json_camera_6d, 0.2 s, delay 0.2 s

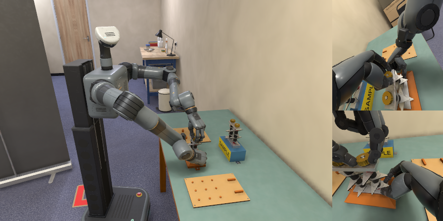R 164 263 1163, -9 42 91, 99 13 4, 6, tips 20 30 124, 25 60 124, 6 44 73, -13 40 65. L 155 150 1146, 0 91 41, -54 -34 77, 18, tips 17 -30 123, 25 -64 124, 6 -66 124, -13 -42 57. Base. Camera 754, 0 -91 -40
{"right": {"position": [0.164, 0.263, 1.163], "rotation": [0.100, -0.900, 0.424, 0.991, 0.127, 0.035], "gripper": 0.006, "thumb": [0.020, 0.030, 0.124], "index": [0.025, 0.060, 0.124], "middle": [0.006, 0.044, 0.073], "ring": [-0.013, 0.040, 0.065]}, "left": {"position": [0.155, 0.150, 1.146], "rotation": [-0.841, 0.223, -0.492, -0.540, -0.340, 0.770], "gripper": 0.018, "thumb": [0.017, -0.030, 0.123], "index": [0.025, -0.064, 0.124], "middle": [0.006, -0.066, 0.124], "ring": [-0.013, -0.042, 0.057]}, "base": [0.000, 0.000, 0.000]}

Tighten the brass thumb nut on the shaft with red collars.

{"right": {"position": [0.163, 0.271, 1.166], "rotation": [0.102, -0.898, 0.429, 0.991, 0.130, 0.037], "gripper": 0.006, "thumb": [0.017, 0.031, 0.124], "index": [0.025, 0.063, 0.125], "middle": [0.006, 0.044, 0.073], "ring": [-0.013, 0.040, 0.065]}, "left": {"position": [0.159, 0.150, 1.147], "rotation": [-0.998, -0.025, 0.062, 0.067, -0.402, 0.913], "gripper": 0.003, "thumb": [0.020, -0.057, 0.112], "index": [0.024, -0.050, 0.120], "middle": [0.006, -0.049, 0.118], "ring": [-0.013, -0.043, 0.056]}, "base": [0.000, 0.000, 0.000]}
